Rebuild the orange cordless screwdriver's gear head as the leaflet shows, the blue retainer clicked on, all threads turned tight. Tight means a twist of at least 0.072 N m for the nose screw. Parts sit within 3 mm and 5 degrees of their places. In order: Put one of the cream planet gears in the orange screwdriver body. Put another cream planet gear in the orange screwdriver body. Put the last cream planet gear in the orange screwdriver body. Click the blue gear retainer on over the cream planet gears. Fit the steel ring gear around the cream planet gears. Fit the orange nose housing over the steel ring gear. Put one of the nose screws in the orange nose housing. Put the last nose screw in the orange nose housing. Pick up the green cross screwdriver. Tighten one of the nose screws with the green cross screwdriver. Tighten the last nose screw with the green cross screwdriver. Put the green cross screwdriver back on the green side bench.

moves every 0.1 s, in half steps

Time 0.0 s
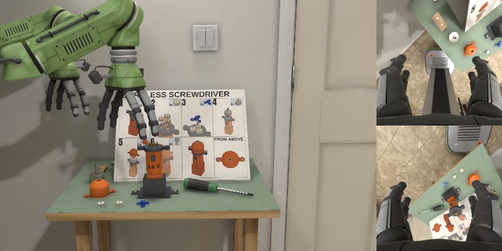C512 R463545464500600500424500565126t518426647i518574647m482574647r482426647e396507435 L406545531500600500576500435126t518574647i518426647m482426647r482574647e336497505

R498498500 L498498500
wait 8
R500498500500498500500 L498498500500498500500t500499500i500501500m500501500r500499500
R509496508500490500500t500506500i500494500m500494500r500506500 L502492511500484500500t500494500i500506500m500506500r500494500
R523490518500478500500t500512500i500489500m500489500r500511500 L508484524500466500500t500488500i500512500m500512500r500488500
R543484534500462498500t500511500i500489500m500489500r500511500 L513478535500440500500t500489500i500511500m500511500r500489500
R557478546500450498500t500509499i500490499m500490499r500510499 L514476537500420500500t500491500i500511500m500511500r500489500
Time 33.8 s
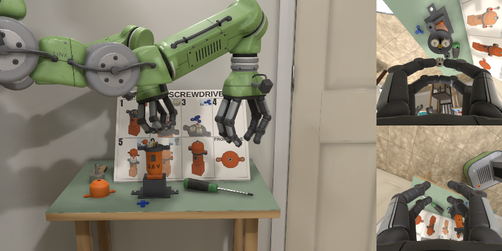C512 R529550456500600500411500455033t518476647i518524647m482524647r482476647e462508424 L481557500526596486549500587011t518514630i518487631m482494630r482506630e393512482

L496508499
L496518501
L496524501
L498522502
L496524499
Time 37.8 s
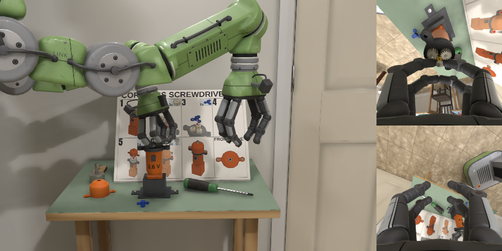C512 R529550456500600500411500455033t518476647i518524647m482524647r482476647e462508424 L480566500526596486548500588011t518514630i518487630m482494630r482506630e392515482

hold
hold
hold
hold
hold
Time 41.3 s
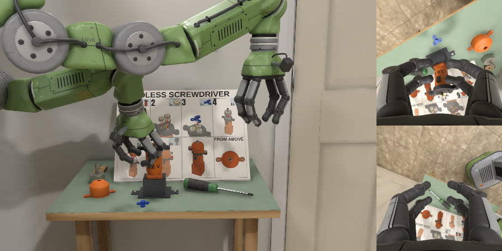C512 R540540461500600500411500455033t518476647i518524647m482524647r482476647e473499430 L467573484507594534407493537023t518520630i518480631m482481630r482519630e386523463

L493548493515428482500
L498550500512450486500
L500548510506476491500
L499544516501492496500
L499530518
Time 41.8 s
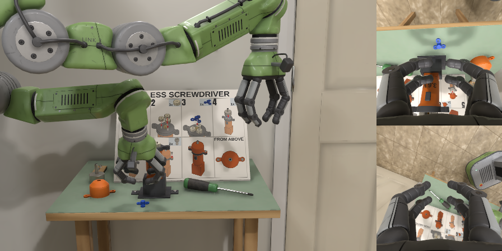C512 R540540461500600500411500455033t518476647i518524647m482524647r482476647e473499430 L467586487502591542400499506023t518520630i518480631m482481630r482519630e388524461

L499518516
L498508510
L499502504
hold
hold
hold
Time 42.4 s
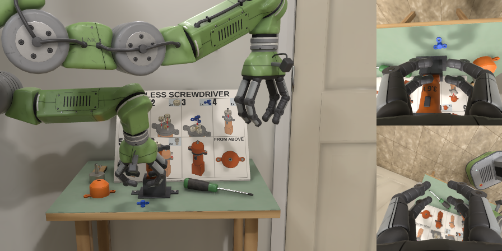C512 R540540461500600500411500455033t518476647i518524647m482524647r482476647e473499430 L468588488503591542400500507023t518520630i518480631m482481630r482519630e389524462

hold
hold
R496496499
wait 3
L496512499
L496524501
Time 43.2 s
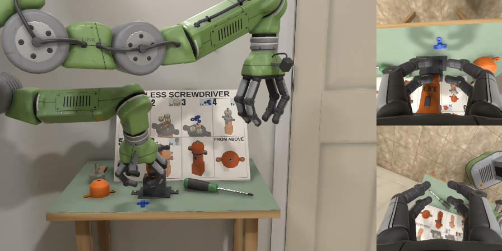C512 R540539461500600500411500455033t518476647i518524647m482524647r482476647e473499430 L468588488503591542400500507023t518520630i518480631m482481630r482519630e389524462

L496532501
L498532500500500498500
L498532500
L498530500t500497500i500503500m500502500r500497500
L496520499t500495500i500505500m500505500r500495500
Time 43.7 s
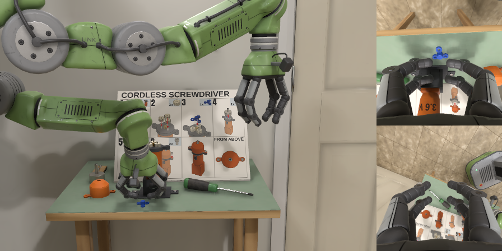C512 R540539461500600500411500455033t518476647i518524647m482524647r482476647e473499430 L468597489503590542400500507022t518519630i518481631m482481630r482519630e390524462

L496512499i500505500
Lt500497500i500505500m500505500r500495500
Lt500497500i500505500m500505500r500495500
Lt500497500i500505500m500505500r500495500
Lt500497500i500505500m500505500r500495500
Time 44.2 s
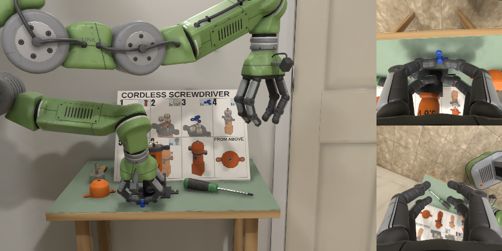C512 R540539461500600500411500455033t518476647i518524647m482524647r482476647e473499430 L468599489503590542400500507008t518513630i518489631m482489630r482511630e390524462

Lt500501500i500501500m500505500r500495500
L496500499m500505500r500495500
Lt500499499i500503498m500501499r500499499
Lt500496498i500506497m500504497r500496497
hold
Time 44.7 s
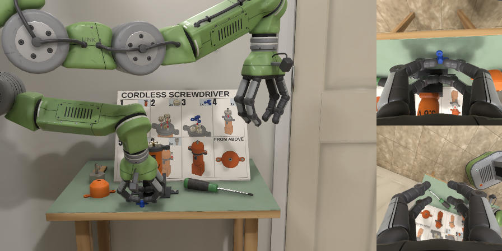C512 R540539461500600500411500455033t518476647i518524647m482524647r482476647e473499430 L468599489503591542400500507007t518513630i518490631m482494630r482506630e390524462

Lt500496499
Li500506497
hold
L498498500t500496498
L498488500
L498474500500502500500
L496450499500512500500i500507497m500504498r500496498
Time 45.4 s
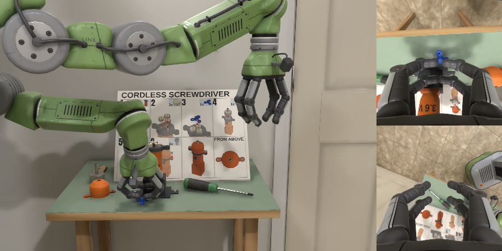C512 R540539461500600500411500455033t518476647i518524647m482524647r482476647e473499430 L468595489504591542400500508007t518512631i518490631m482494629r482506630e390524462

L494428499498522502500t500495497i500508496m500505497r500495497
L488400496495540503500
L486380498493554503500t500494497i500509495m500506497r500494497
L497374516494562501500t500493496i500510494m500507496r500493496
L514382537496562501500t500492496i500512494m500508496r500492496
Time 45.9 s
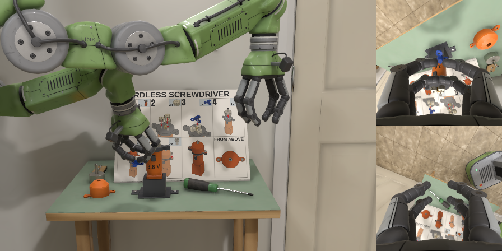C512 R540539461500600500411500455033t518476647i518524647m482524647r482476647e473499430 L467568490519593533413501549006t518512631i518490631m482494629r482506629e380527464

L531406556500564500500i500512493m500509495r500491495
L540434565502564498500t500491495i500513492m500510494r500490494
L537456559503564496500i500514491
L527468545505560495500t500491494
L515478531505548493500
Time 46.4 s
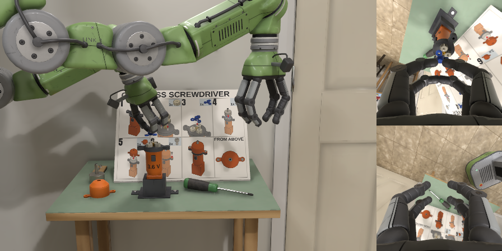C512 R540540461500600500411500455033t518476647i518524647m482524647r482476647e473499430 L477554503536591519451500587006t518512631i518490631m482494629r482506629e383522472

R494496497 L509484520505532495500
L503492509503518496500t500492495i500512493m500509495r500491495
L502496502t500495496i500509495m500505497r500495497
Lt500496497i500507496m500504498r500496498
hold
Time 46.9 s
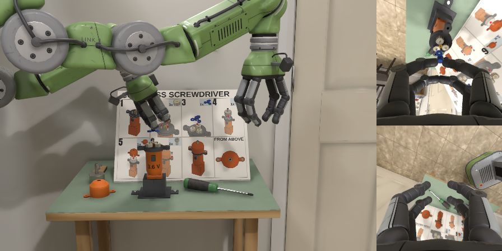C512 R540539461500600500411500455033t518476647i518524647m482524647r482476647e473499429 L478553505540590516461500592006t518512631i518490631m482494629r482506630e383522474

hold
hold
L496504501
L496510501500498500500
L496514499
L498514500
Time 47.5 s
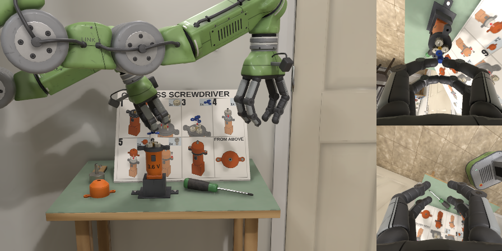C512 R540539461500600500411500455033t518476647i518524647m482524647r482476647e473499430 L478555505539590517461500592006t518512631i518490631m482494629r482506630e383522474

L498518500
L496522501
L496520499
L496516499
L498508500
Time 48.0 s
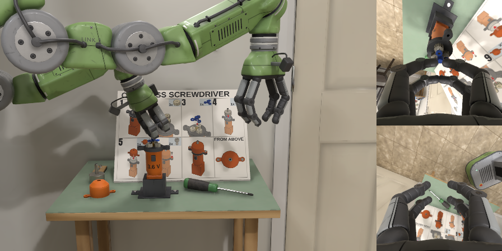C512 R540539461500600500411500455033t518476647i518524647m482524647r482476647e473499430 L478560505539590517461500592006t518512631i518490631m482494629r482506630e382524474

L498504500
Lt500495497i500508496
L496502499t500494497i500509496m500506497r500494497
Lt500493496i500510495m500507496r500493496
Lt500492495i500511494m500508495r500492495
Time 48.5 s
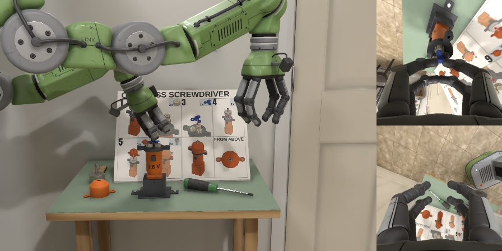C512 R540539461500600500411500455033t518476647i518524647m482524647r482476647e473499430 L478561505539591517461500592006t518512631i518490631m482494629r482506630e381524474

Lt500493496i500510495m500507496r500493496
Lt500495497i500507496m500504498r500496498
L498502500
L498506500
L498508500
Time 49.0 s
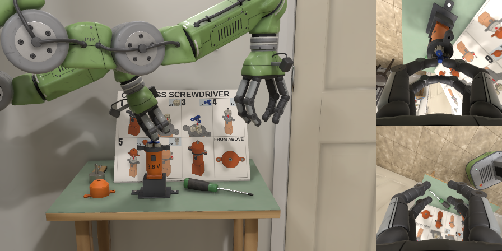C512 R540539461500600500411500455033t518476647i518524647m482524647r482476647e473499430 L478561505539590517461500592006t518512631i518490631m482494630r482506630e381524474

L496514499i500509496m500505497r500495497
L496518501t500494496i500510495m500506496r500493496
L496522501t500493497i500511495m500508496r500492496
L496524501t500492497i500512495m500509495r500491495
L496526501t500491496i500514494m500510494r500490494
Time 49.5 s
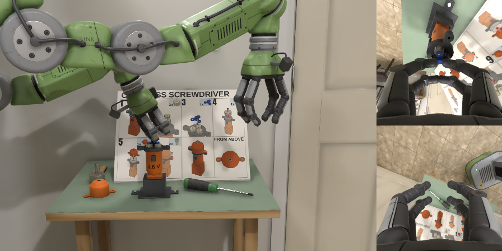C512 R540539461500600500411500455033t518476647i518524647m482524647r482476647e473499430 L478562505540590517461500592007t518512629i518489630m482494630r482506630e381524474

Li500515493
hold
L496526499
hold
hold
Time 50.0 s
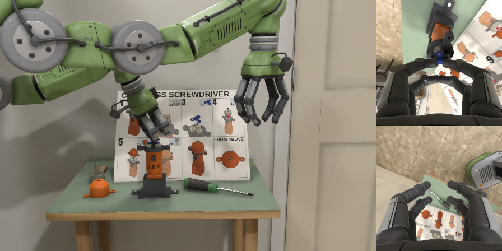C512 R540539461500600500411500455033t518476647i518524647m482524647r482476647e473499430 L478562505540590517461500592007t518512629i518489629m482494630r482506630e382524474

L494528501
L494530501
L494532501
L496532499
hold
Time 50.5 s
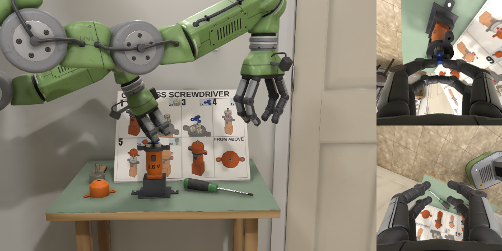C512 R540539461500600500411500455033t518476647i518524647m482524647r482476647e473499430 L478562505540590517461500592007t518512628i518489629m482494630r482506630e382524474

hold
L494532501
hold
Lt500493498i500511496m500508495r500492495
L494522501t500498499i500504499m500503498r500497498
L494514499t500501500i500500501m500499500r500501500
L496506499t500502501i500499501
L496496501t500502501i500498501m500498500r500502500
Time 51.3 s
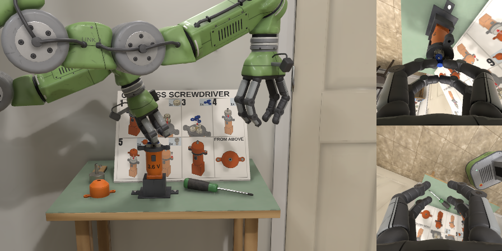C512 R540540461500600500411500455033t518476647i518524647m482524647r482476647e473499430 L478564505538591516461500592009t518513628i518489629m482493630r482507630e382524474

L498488500t500503501i500497500m500498500r500502500
L496488499t500505501i500495500m500493500r500507500
L496488497t500504501i500495500m500491500r500509500
L494482499t500501501i500497501
L485476506t500500501m500495501
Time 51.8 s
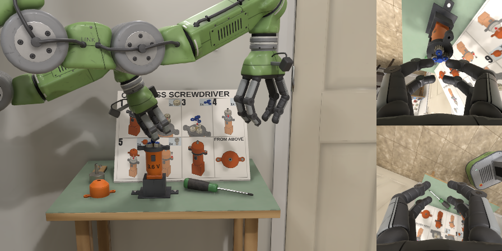C512 R540539461500600500411500455033t518476647i518524647m482524647r482476647e473499429 L478560505539590517461500592020t518518629i518483630m482485630r482516630e381524474

L471474515t500501501i500498501m500496501r500503501
L443492527499502504500r500503501
L417516539498504510500
L396536550497506518500r500501500
L389542557494510521500
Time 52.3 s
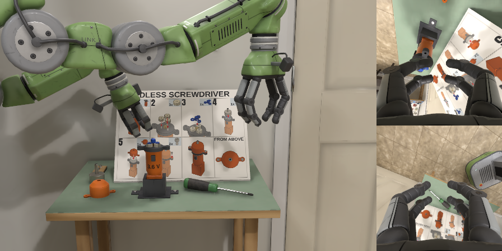C512 R540539461500600500411500455033t518476647i518524647m482524647r482476647e473499430 L462561513534593515463499593022t518519630i518481630m482481631r482519631e373527475

L385548558494512525500
L387548558494512525500
L398552550493512527500
L416550541491512527500
L441546529492512525500
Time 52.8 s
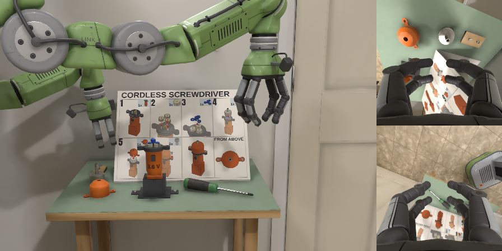C512 R540539461500600500411500455033t518476647i518524647m482524647r482476647e473499429 L435574527514599506474498597022t518519630i518481630m482481631r482519631e365528479

L462542520492512523500
L480532511495510519500
L491522505496506513500
L498512500
L498506500500500502500
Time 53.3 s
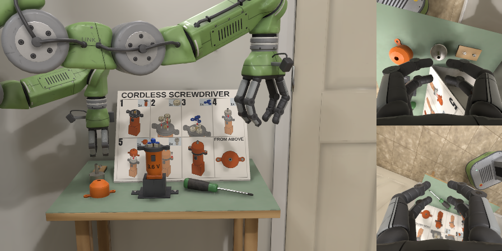C512 R540539461500600500411500455033t518476647i518524647m482524647r482476647e473499429 L430582529500600500481500598022t518519630i518481630m482481631r482519631e368526483

hold
hold
hold
hold
L498504500500502500500
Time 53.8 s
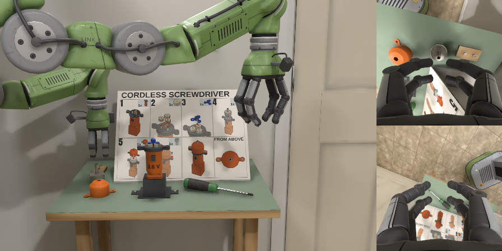C512 R540539461500600500411500455033t518476647i518524647m482524647r482476647e473499429 L430582529500600500481500598022t518519630i518481630m482481631r482519631e368526483

L500512498
L502532498
L502550498
L500550498
L498538498t500497500i500503500m500503500r500497500
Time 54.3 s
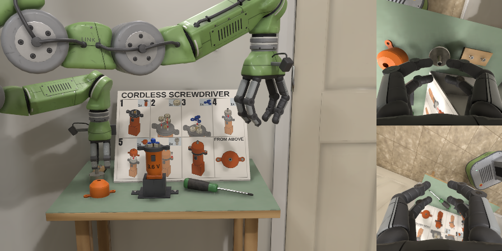C512 R540539461500600500411500455033t518476647i518524647m482524647r482476647e473499429 L431592529499600500482500598022t518519630i518481631m482481631r482519631e369528483

L498522500t500495500i500505500m500505500r500495500
L496514499t500495500i500505500m500505500r500495500
L498504500t500496500i500505500m500505500r500495500
Lt500497500i500505500m500505500r500495500
Lt500497500i500505500m500505500r500495500
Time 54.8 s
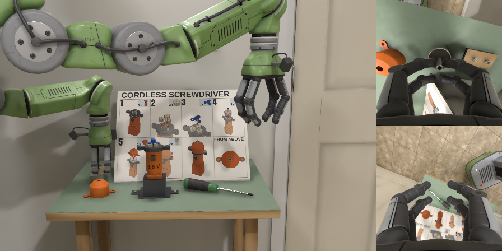C512 R540539461500600500411500455033t518476647i518524647m482524647r482476647e473499429 L431595529500600500482500598008t518513631i518488631m482488631r482511631e369528483

Lt500497500i500505500m500505500r500495500
Lt500502500i500500499m500505500r500495500
Lm500505500r500495500
Lt500494496i500510494m500508495r500492495
Lt500487493i500519489m500516488r500485488
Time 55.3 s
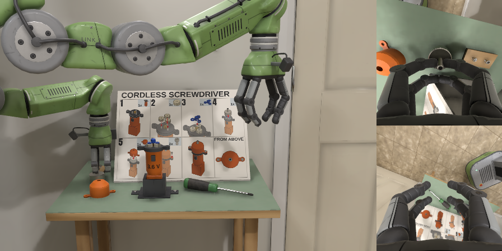C512 R540539461500600500411500455033t518476647i518524647m482524647r482476647e473499429 L431595529500600500482500598005t518512630i518491630m482494630r482506630e369528483

Lt500483489i500524483m500522481r500479481
Lm500521483r500479483
Lt500483489i500524483
Lr500479485
hold
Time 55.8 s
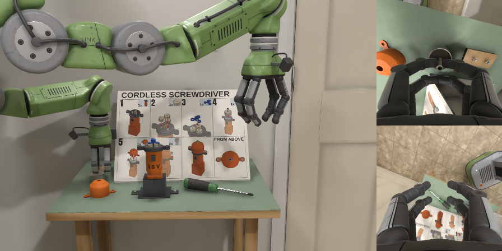C512 R540539461500600500411500455033t518476647i518524647m482524647r482476647e473499429 L431595529500600500482500598005t518511630i518491630m482495629r482505629e369528483

hold
hold
hold
hold
L498500500
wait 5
L498490500
L494476499
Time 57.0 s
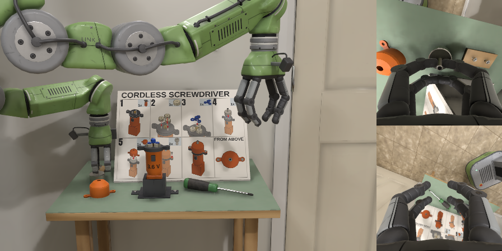C512 R540539461500600500411500455033t518476647i518524647m482524647r482476647e473499429 L431594529500600500482500598005t518511631i518490630m482495629r482505629e369528483

L484454497i500525481
L472436495
L483408495
L504390488
L545394475498496502500
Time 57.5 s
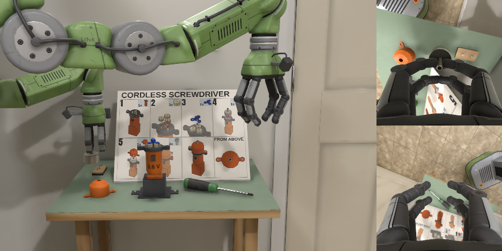C512 R540539461500600500411500455033t518476647i518524647m482524647r482476647e473499429 L428575528500600500482500598004t518511631i518490630m482495629r482505629e367525482

L582414461498494502500
L605432453498494502500
L612446448498496500500
L612452446498494500500
L608454445
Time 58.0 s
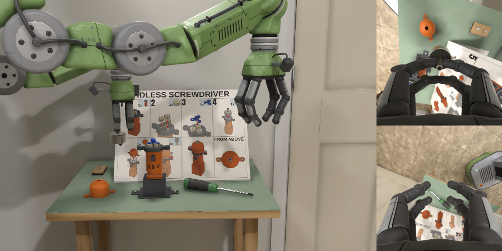C512 R540540461500600500411500455033t518476647i518524647m482524647r482476647e473499429 L454559516499600499477501597004t518511631i518490630m482495629r482505629e386514484

L599456452498494498500
L584462457498494498500
L566468466498494498500
L549478476500494498500
L531484485
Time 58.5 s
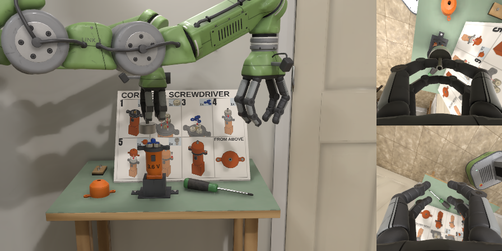C512 R540539461500600500411500455033t518476647i518524647m482524647r482476647e473499429 L475550506499600498472501596004t518511631i518490630m482495629r482505629e403502483

L518490491500498498500
L507494495
L501496496
hold
hold
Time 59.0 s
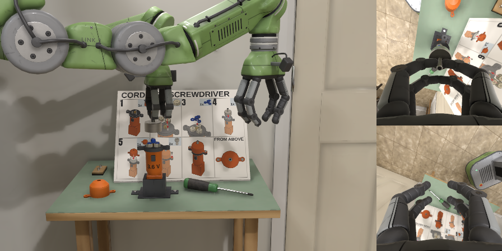C512 R540539461500600500411500455033t518476647i518524647m482524647r482476647e473499429 L478549505500600498471502596004t518511631i518490630m482495629r482505629e406500482

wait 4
L496496499
hold
hold
Lt501484489i499525481
Li499525481
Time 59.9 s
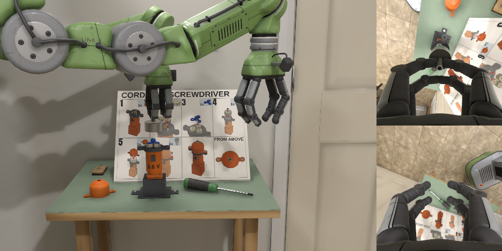C512 R540539461500600500411500455033t518476647i518524647m482524647r482476647e473499429 L478549505500600498471502596004t518511631i518490630m482495629r482505629e405500482

L496500499498500500500i499525481
L496506501494498499500i499525481
L494518501
L494532501
L494538499
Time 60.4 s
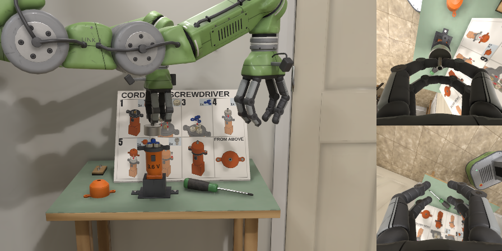C512 R540539461500600500411500455033t518476647i518524647m482524647r482476647e473499429 L478553505500600496470504595004t519511631i518491630m482495629r482505629e405501483

L496532499498500500500
L496524499
L496518499500500500500
L496512499
L496506499
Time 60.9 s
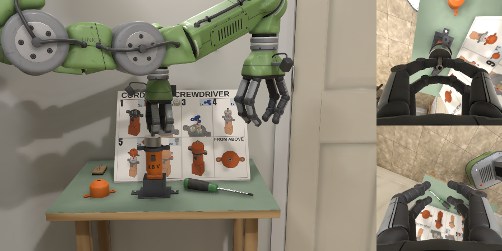C512 R540539461500600500411500455033t518476647i518524647m482524647r482476647e473499429 L478559505499600495470505595004t519511631i518491630m482495629r482505629e405503483

hold
L496500499
hold
hold
L496498499t499488492i499520486m500516489r500484489
